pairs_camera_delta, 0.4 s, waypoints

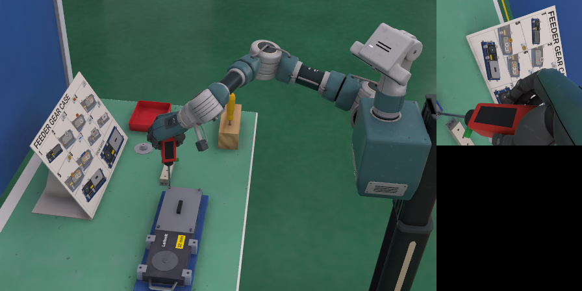R -149 -3 1662, -7 40 91, -99 8 -11, 37, tips 15 18 124, 21 68 125, 4 70 125, -13 71 121, -28 66 110. Base. Camera 1236, 3 -80 -60

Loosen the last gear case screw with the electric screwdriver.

position x=+0 y=+6 z=+4 grip=-15 thumb thumb_x=-1 thumb_y=+34 thumb_z=-10 index index_x=-1 index_y=-18 index_z=-6 middle middle_x=+0 middle_y=-10 middle_z=-3 ring ring_x=+0 ring_y=-3 ring_z=-1 little little_x=+2 little_y=-1 little_z=+0 | base forward=+0 left=+0 turn_left=+0.0
